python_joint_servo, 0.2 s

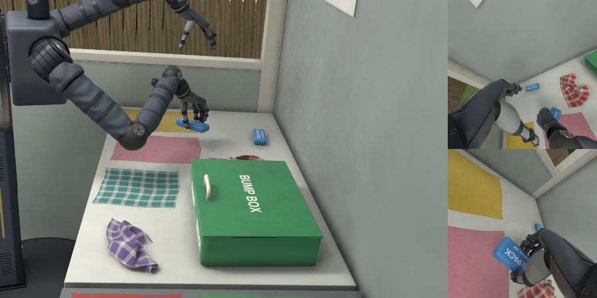R joints 45 24 -45 103 32 -82 10, 580 -88 102, 13 -16 -98, 80 60 1, 45, tips 15 10 125, 21 70 126, 4 70 125, -13 70 122, -28 66 109. L joints 116 -3 -85 68 -102 90 -109, 569 -111 398, 0 0 -100, -100 0 0, 96, tips 15 12 123, 21 -106 124, 4 -106 125, -13 -107 122, -28 -104 102. Torso joints 678. Base. Camera -28 -1933 832, 34 85 -39, 94 -34 8
right.servo_j([0.787, 0.427, -0.786, 1.805, 0.561, -1.428, 0.168])
right.gripper.move(0.045)
right.move_thumb(0.015, 0.010, 0.125)
right.move_index(0.021, 0.070, 0.126)
right.move_middle(0.004, 0.070, 0.125)
right.move_ring(-0.013, 0.070, 0.122)
right.move_little(-0.028, 0.066, 0.109)
left.servo_j([2.019, -0.046, -1.492, 1.194, -1.786, 1.579, -1.910])
left.gripper.move(0.096)
left.move_thumb(0.015, 0.012, 0.123)
left.move_index(0.021, -0.106, 0.124)
left.move_middle(0.004, -0.106, 0.125)
left.move_ring(-0.013, -0.107, 0.122)
left.move_little(-0.028, -0.104, 0.102)
torso.move(0.678)
base.move(0.000, 0.000, 0.000)

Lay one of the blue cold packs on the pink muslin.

right.servo_j([0.751, 0.405, -0.806, 1.907, 0.440, -1.558, 0.347])
right.gripper.move(0.030)
right.move_thumb(0.014, 0.030, 0.122)
right.move_index(0.020, 0.059, 0.123)
right.move_middle(0.004, 0.065, 0.124)
right.move_ring(-0.012, 0.067, 0.121)
right.move_little(-0.027, 0.066, 0.109)
left.servo_j([2.019, -0.046, -1.492, 1.196, -1.787, 1.579, -1.909])
